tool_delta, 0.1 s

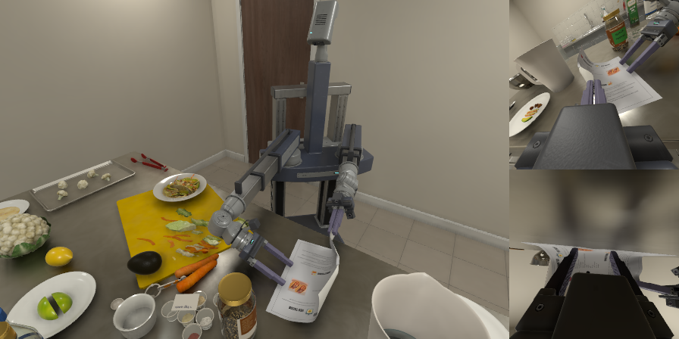R 68 619 506, 80 46 -38, 43 0 90, 59. L 221 547 593, -44 16 -88, -81 36 47, 2. Camera 1533, -2 48 88, 100 3 0

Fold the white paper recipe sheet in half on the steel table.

R503500502500502500501 L503511501502498513499
